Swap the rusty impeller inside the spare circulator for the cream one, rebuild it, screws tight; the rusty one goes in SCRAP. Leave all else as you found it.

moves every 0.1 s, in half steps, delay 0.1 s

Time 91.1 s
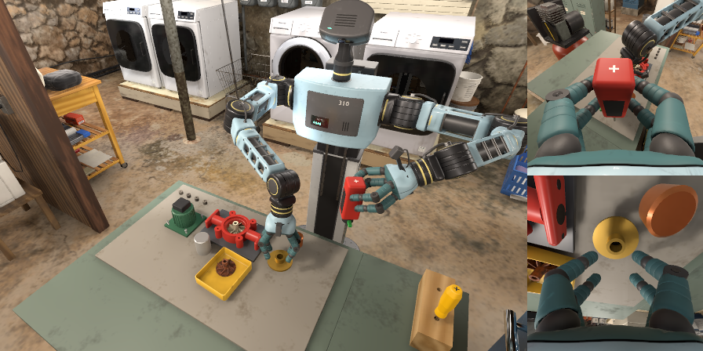C537 R508678387496597477598500482044t518470631i519530631m481530631r481470631e478608468 L552619384410544503503500600035t518524630i519473631m481473631r481524631e663603427

hold
hold
hold
hold
hold
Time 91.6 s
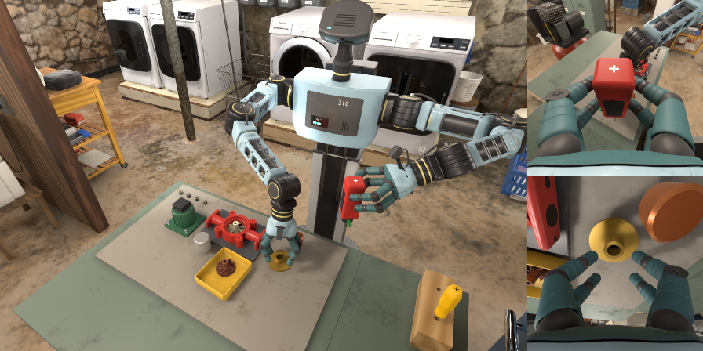C537 R508679386496597476598500482044t518470631i519530631m481530631r481470631e478609468 L552619384410544503503500600035t518524630i519473631m481473631r481524631e663603427

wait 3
R496506503t500502500i500497500m500496500r500504500
R496514503t500507499i500489498m500489498r500511498
R496520503500502500500t500503500i500496499m500495499r500505499
R497520505t500508498i500488497m500488497r500512497
R499516504t500498501i500503501m500504501r500496501
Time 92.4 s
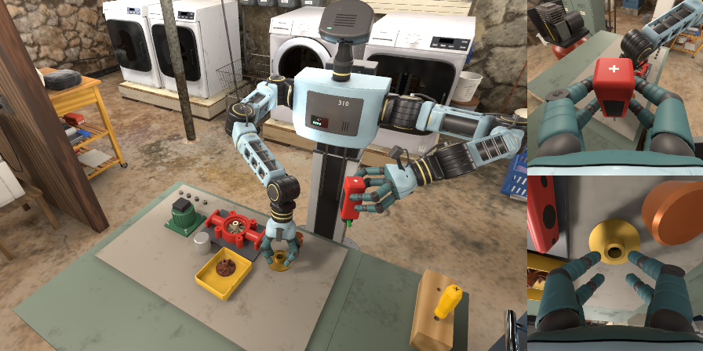C537 R508681386496597476598500482033t518474630i519524630m481523630r481477630e479610468 L552619384410544503503500600035t518524630i519473631m481473631r481524631e663603427

R499512504
Rt500496501i500507502
Ri500504501
Ri500501500
hold
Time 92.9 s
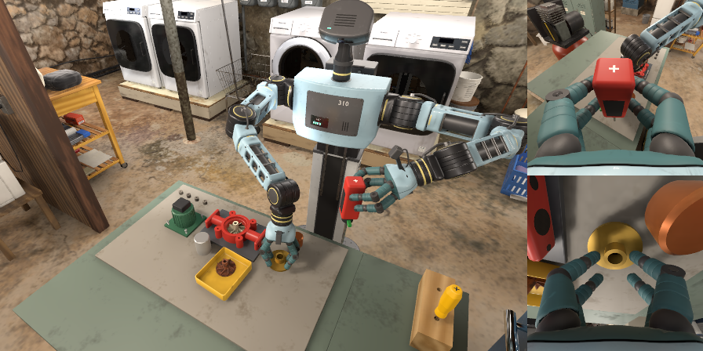C537 R508683386495597476598500481038t518473631i519527631m481526631r481473631e479611467 L552619384410544503503500600035t518524630i519473631m481473631r481524631e663603427

hold
Rt500512500i500488500m500488500r500512500
R498500502
Rt500503500i500497500m500497500r500503500
Rt500503498i500493497m500495497r500506497
Rt500508496i500484494m500488495r500512495
Rt500513495i500478491m500481492r500519492
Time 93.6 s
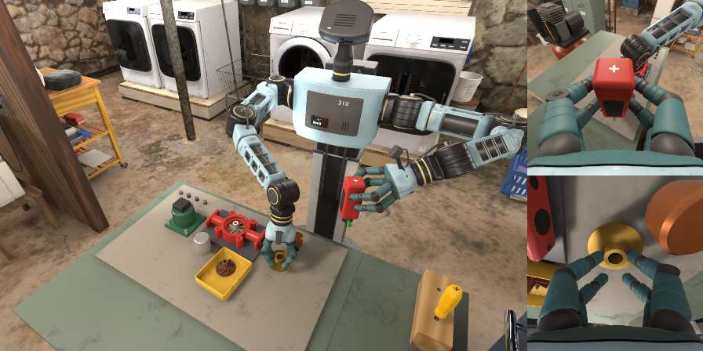C537 R508684386495597476598500481026t518479631i519521631m481518631r481482631e479611467 L552619384410544503503500600035t518524630i519473631m481473631r481524631e663603427

Ri500480492m500486494r500514494
R499496504t500514496i500478492m500491496r500509496
hold
hold
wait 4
R499486504
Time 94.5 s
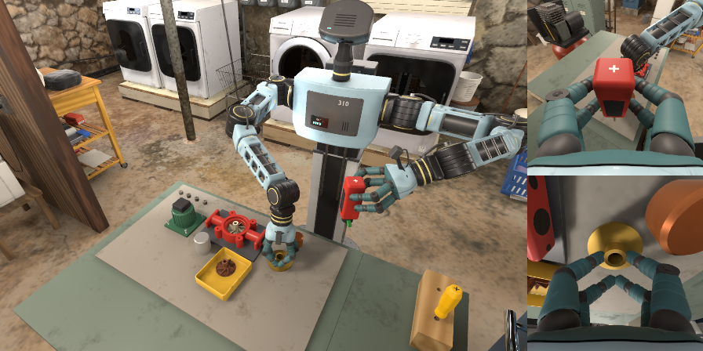C537 R508684386495597476598500481023t518481631i519520631m481506626r481494626e479611468 L552619384410544503503500600035t518524630i519473631m481473631r481524631e663603427

R499468504
R495444507
R488424514
R471418528500502500500
R446426547500506500500
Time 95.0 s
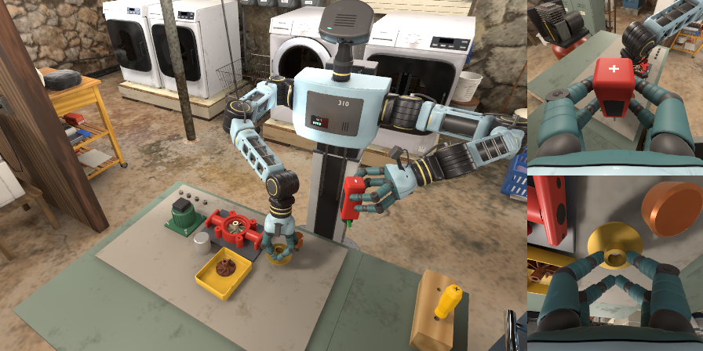C537 R506673388495597476598500481023t518481631i519520631m481506626r481494626e475606470 L552619384410544503503500600035t518524630i519473631m481473631r481524631e663603427

R422444563500510500500
R406464574502510500500
R399480580502512500500
R397488582502512500500e427488578
R401492581502512500500e434486583
